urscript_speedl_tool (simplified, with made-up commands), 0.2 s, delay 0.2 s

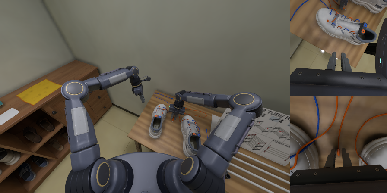R 235 716 395, -6 98 -20, 96 0 -29, 17. L -15 554 451, 31 91 -28, -1 -29 -96, 13. Base. Head 0 49. Camera 1539, 0 75 66, 100 0 0

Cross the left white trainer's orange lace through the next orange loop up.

right: speedl(in_tool([0.003, 0.004, 0.004, 0.00, 0.00, 0.00]), a=5)
right: rq_move(216)
left: speedl(in_tool([0.000, 0.000, 0.000, 0.00, 0.00, 0.00]), a=5)
left: rq_move(225)
set_base([0.000, 0.000, 0.00])
set_head([0.00, 0.00])
